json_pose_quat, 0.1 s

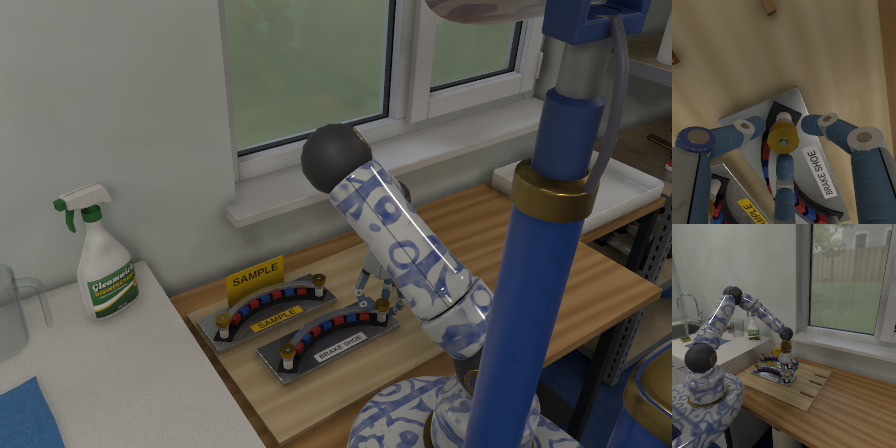R 454 -133 77, 0 1 -100, -62 78 1, 39, tips 0 -28 146, 24 13 147, -24 14 147. Base. Camera -281 491 905, 69 -47 -55, -56 -83 1
{"arm": {"position": [0.454, -0.133, 0.077], "rotation": [0.001, -0.328, 0.945, 0.005], "gripper": 0.039, "thumb": [0.000, -0.028, 0.146], "index": [0.024, 0.013, 0.147], "middle": [-0.024, 0.014, 0.147]}, "base": [0.000, 0.000, 0.000]}

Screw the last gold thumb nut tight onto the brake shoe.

{"arm": {"position": [0.454, -0.132, 0.080], "thumb": [0.000, -0.028, 0.147]}}
